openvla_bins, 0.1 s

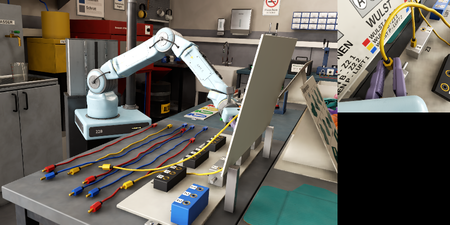R 218 51 957, 14 62 -77, -98 1 -17, 15. Camera 393, 4 -97 -24

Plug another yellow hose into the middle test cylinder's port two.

127 134 130 128 128 128 2
